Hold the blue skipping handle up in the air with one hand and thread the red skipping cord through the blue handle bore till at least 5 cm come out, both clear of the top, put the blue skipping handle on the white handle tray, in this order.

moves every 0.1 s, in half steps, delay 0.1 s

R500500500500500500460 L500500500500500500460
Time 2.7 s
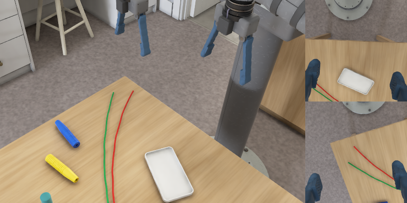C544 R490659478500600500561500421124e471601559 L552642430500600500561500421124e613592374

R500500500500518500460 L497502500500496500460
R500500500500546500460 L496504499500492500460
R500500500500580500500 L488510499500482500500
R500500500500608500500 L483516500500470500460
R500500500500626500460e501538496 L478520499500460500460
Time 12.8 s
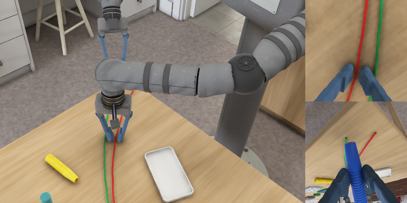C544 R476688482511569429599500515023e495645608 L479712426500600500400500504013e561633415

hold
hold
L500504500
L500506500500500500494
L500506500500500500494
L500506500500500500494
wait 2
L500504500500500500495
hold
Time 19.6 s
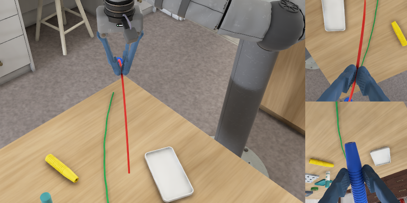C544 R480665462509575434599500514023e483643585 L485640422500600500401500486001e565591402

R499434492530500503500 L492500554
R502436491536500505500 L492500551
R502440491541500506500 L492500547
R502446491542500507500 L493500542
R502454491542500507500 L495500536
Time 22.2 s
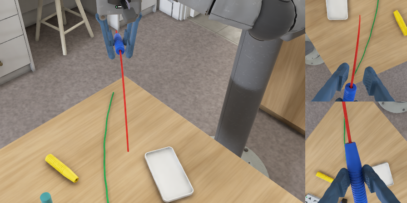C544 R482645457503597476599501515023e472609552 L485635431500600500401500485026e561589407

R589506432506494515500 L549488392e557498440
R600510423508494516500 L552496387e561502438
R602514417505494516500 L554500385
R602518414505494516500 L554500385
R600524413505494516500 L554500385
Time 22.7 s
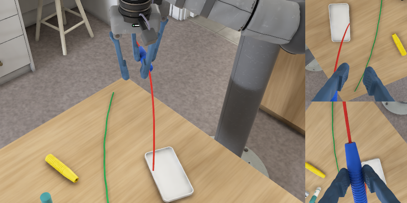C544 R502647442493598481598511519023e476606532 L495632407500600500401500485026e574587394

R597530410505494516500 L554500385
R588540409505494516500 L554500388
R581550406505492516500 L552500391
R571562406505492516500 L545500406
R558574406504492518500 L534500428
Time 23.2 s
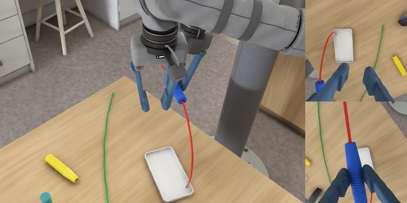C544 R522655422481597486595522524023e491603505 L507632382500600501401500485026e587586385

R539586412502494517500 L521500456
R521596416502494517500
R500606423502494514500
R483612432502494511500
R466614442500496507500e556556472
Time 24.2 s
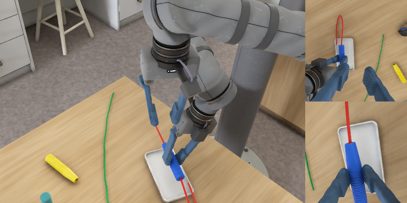C544 R520696394468594489589534531023e522622482 L511632374500600500401500485026e591586383

R494508498499500502500
R497502500
hold
hold
R498514509502500494500
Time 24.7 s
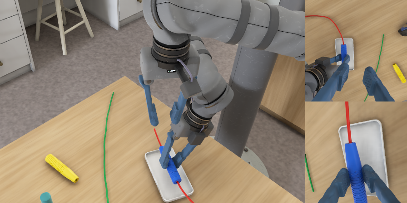C544 R518698393467594488589535531023e523623482 L511632374500600500401500485026e591586383

R498528516504498491500
R497546518505498486500
R498552513504500488500
R500544507502500491500
R502528504501500496510
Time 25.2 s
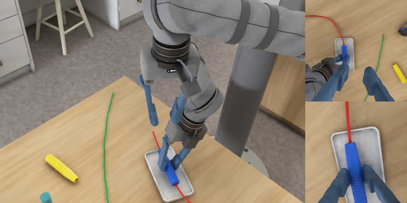C544 R518706396475596491591527532023e522627483 L511632374500600500401500485026e591586383

R500512500500500500508
R500506500500500500500
R500502500
hold
hold
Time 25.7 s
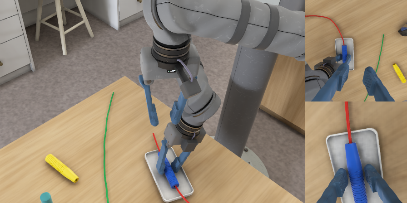C544 R518709396476597491591526532031e523629483 L511632374500600500401500485026e591586383

hold
hold
hold
R502488501
R503472502
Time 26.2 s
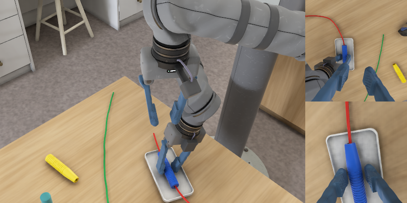C544 R518709396476597491591526532031e523629483 L511632374500600500401500485026e591586383

R505446504
R508426509500500500514
R509410514
R509404522
R508404526
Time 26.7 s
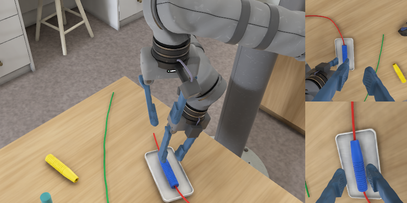C544 R520694398475596490591527532045e517623485 L511632374500600500401500485026e591586383

R510410527
R508428523
R505450516
R501474508
hold
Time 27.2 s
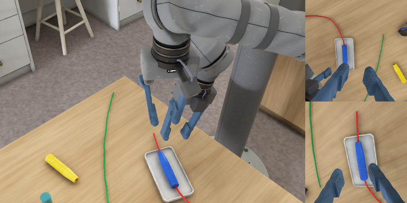C544 R521678403475596490591526532045e509612488 L511632374500600500401500485026e591586383

hold
R500500500
hold
hold
hold
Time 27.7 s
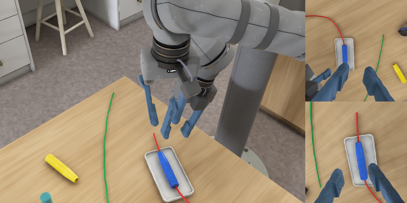C544 R521677403476597491591526532045e509611488 L511632374500600500401500485026e591586383

hold
hold
hold
hold
hold
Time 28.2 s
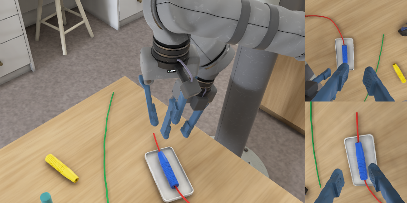C544 R521677403476597491591526532045e509611488 L511632374500600500401500485026e591586383

done
